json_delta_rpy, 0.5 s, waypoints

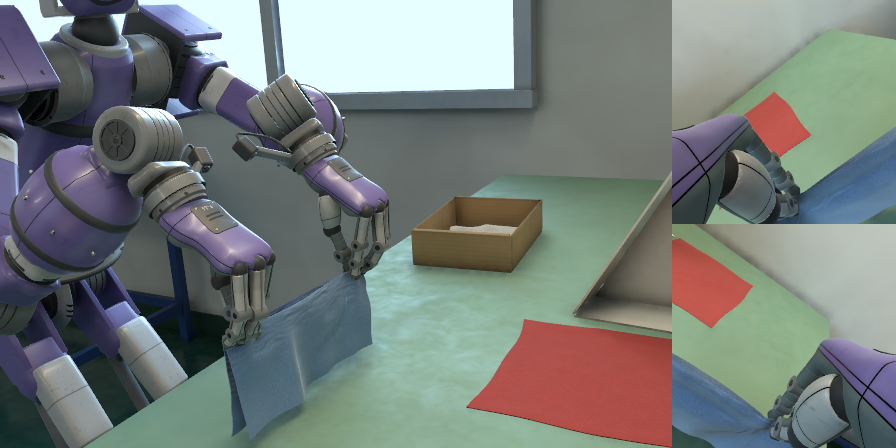R 562 -278 933, 0 0 -100, 100 -6 0, 0, tips 14 39 124, 22 50 125, 2 48 125, -13 47 122. L 573 -71 932, 0 0 -100, -100 5 0, 0, tips 15 -38 125, 22 -50 126, 4 -49 125, -13 -47 122. Base. Camera 1021 -817 1228, -51 82 -27, 85 51 -8

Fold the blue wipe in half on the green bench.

{"right": {"position": {"x": 18.2, "y": 23.5, "z": 14.5}, "rotation": {"roll": 0.0, "pitch": -0.1, "yaw": 1.1}, "thumb": {"thumb_x": 5.0, "thumb_y": 35.6, "thumb_z": -18.2}, "index": {"index_x": -3.9, "index_y": -22.2, "index_z": -11.1}, "middle": {"middle_x": 2.9, "middle_y": -9.9, "middle_z": -5.4}, "ring": {"ring_x": 0.0, "ring_y": 0.8, "ring_z": 0.0}}, "left": {"position": {"x": 14.6, "y": 23.7, "z": 15.0}, "rotation": {"roll": 0.0, "pitch": 0.0, "yaw": 1.0}, "thumb": {"thumb_x": 5.3, "thumb_y": -36.0, "thumb_z": -18.5}, "index": {"index_x": -3.5, "index_y": 22.1, "index_z": -11.1}, "middle": {"middle_x": 0.6, "middle_y": 8.9, "middle_z": -5.4}, "ring": {"ring_x": 0.0, "ring_y": -0.4, "ring_z": 0.0}}, "base": {"forward": 0.0, "left": 0.2, "turn_left": 0.0}}
